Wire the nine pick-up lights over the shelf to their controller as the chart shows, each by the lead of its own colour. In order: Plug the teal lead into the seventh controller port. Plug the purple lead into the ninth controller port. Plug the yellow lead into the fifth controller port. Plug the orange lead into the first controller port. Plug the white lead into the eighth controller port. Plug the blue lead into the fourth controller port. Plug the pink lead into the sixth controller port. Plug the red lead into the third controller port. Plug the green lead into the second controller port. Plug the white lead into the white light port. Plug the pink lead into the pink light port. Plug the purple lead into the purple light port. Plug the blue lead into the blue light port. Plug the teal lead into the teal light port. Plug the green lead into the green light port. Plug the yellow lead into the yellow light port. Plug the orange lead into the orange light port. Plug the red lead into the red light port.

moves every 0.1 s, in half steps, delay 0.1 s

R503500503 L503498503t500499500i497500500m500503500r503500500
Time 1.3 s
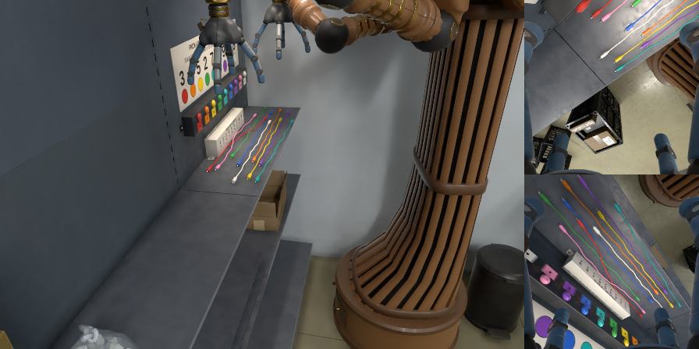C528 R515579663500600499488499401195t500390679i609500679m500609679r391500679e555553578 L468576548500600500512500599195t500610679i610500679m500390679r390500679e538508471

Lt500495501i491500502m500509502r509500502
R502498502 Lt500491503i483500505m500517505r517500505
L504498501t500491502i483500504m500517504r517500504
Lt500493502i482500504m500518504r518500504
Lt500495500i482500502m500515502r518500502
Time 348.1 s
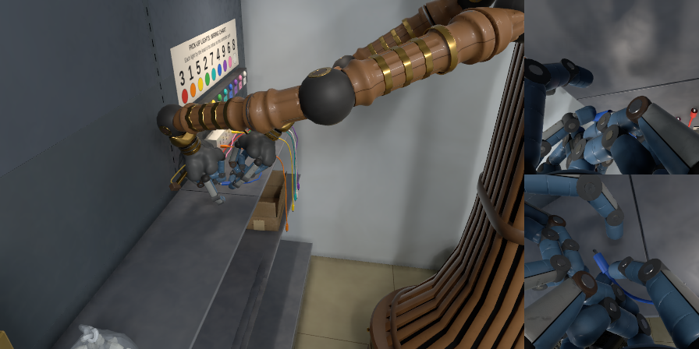C528 R471639507435574486573567514000t500527637i508500677m500476593r488500679e575588604 L458644500527591532407533485000t500472637i545500675m500521587r454500676e530555430

R530406495496502512500 L492464443497472499500i505500501r495500501e508478459
R528402496495504515500e500494513 L495474444499468498500t500496492i505500501r495500501
R528400496495504515500 L496478444499466498500i505500501r495500501
R530402495494502513500 L497480446497468499500t500496491i503500501
R528402496495502515500 L497478446497468497500i502500501r497500501
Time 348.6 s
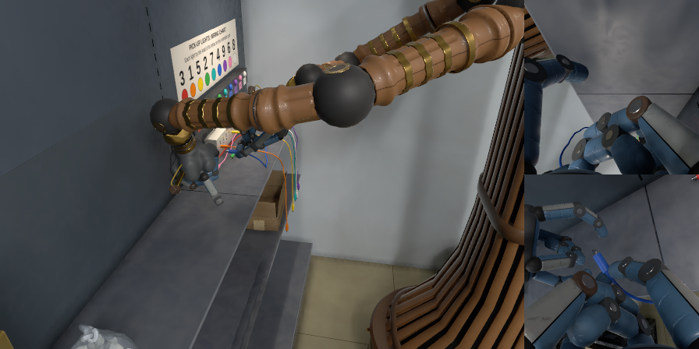C528 R478615506426566485565575510000t500528637i508500677m500476592r488500679e575587609 L455637486519591536415534460000t500472637i552500677m500521587r447500678e534551416

R528400496495504515500 L496480448497470499500e515488465
R530400495495504515500 L496482455497474499500t500496492i502500501
R530400493493502515500 L498484465499478498500
R528400494493502515500 L499488475500484500500t500496491
R528402496495504515500 L502492482498490501500
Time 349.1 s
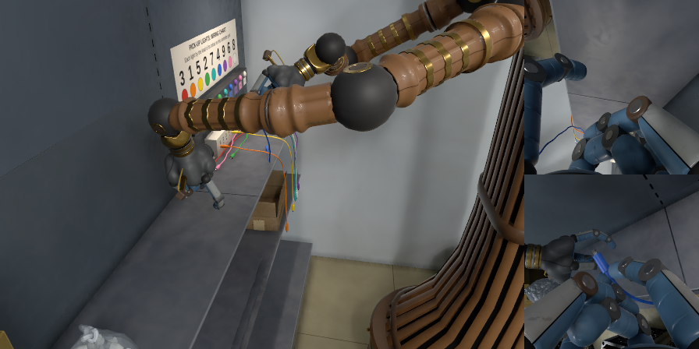C528 R485587504417554483554584504000t500528637i508500677m500476592r488500679e573582611 L453633473511592538428534439000t500472637i554500678m500521587r445500679e539548404

R530402495495504515500 Lm500500504
R530402495495502515500
R530402495495502515500 Lt500496492m500500504
R528402496493504515500 L503498503500500500500
R530402495493504515500 Lt500496491
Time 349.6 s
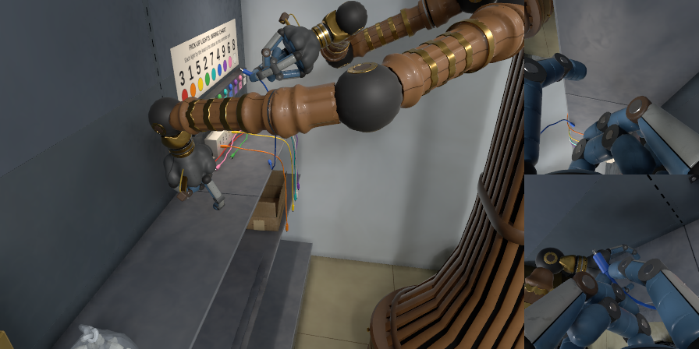C528 R492560502410541482542591498000t500527637i508500677m500476593r488500679e568573610 L453633472510592538430533437000t500472637i554500678m500521587r445500679e540548402

R530402493495502515500e480468480
R530402493495502515500
R528406496495504515500
R526408497495504515500 L503496501t500496492
R523422498496502512500
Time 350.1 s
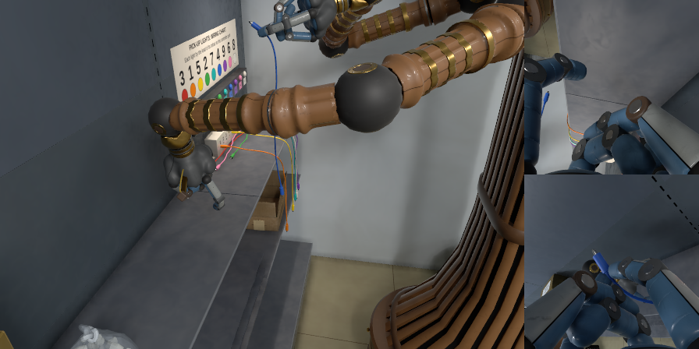C528 R500533500405527483529595492000t500528637i508500677m500476592r488500679e562563604 L453633472510592538430534437000t500472636i554500678m500521588r445500679e540548402

R521438499497502510500 Lt500496491
R513460502496502508500
R508490505499500503500
R506510511
R504520516501500497500 Lt500496492
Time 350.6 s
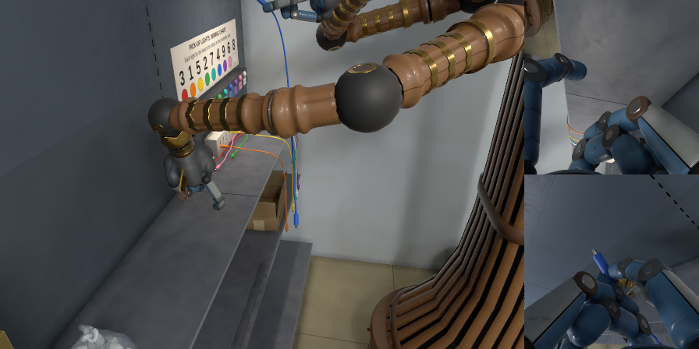C528 R503522500404522483523597490000t500528637i508500677m500476592r488500679e559556602 L453633472510592538430534437000t500472636i554500678m500521588r445500679e540548402

R505526519501500496500
R506532521502500493500 Lt500496491
R504536524502500493500
R504542528501500491500
R506550534503500490500
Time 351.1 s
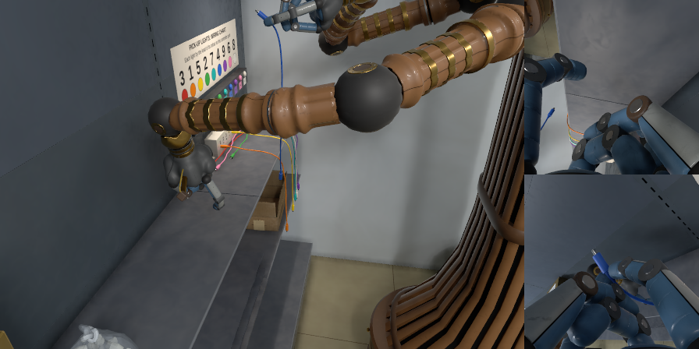C528 R503531506405527484528595491000t500527637i508500677m500476593r488500679e562561607 L453633472510592538430534437000t500472636i554500678m500521587r445500679e540548402

R507554538503500490500 Lt500496492
R507558542502502489500
R507562549503502486500 Lt500496491
R511570553503502484500e541548542
R511574558503502484500e547552542
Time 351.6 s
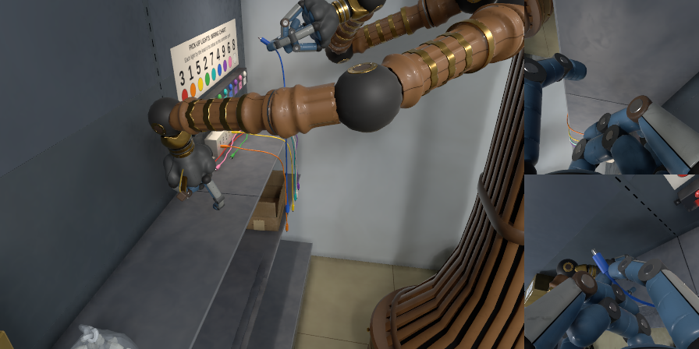C528 R504549517409538485539592493000t500527637i508500677m500476592r488500679e569571617 L453633472510592538430534437000t500472636i554500678m500521587r445500679e540548402

R512574562505502485500
R513572565505504485500 Lt500496492
R514568567503504484500
R515566571503504484500 Lt500496491
R517564575505506483500
